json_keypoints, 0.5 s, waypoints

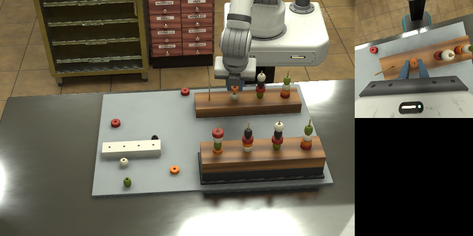R 429 -103 993, -38 3 -93, 8 100 0, 22. Camera 1651 -162 1930, -75 -7 -65, -6 100 -4
{"arm": {"points": [474.0, -107.1, 1103.7, 427.1, -124.5, 992.6, 430.3, -82.4, 992.6]}}

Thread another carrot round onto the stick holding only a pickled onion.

{"arm": {"points": [473.0, -107.1, 1083.9, 427.0, -119.8, 972.6, 429.5, -87.4, 972.6]}}
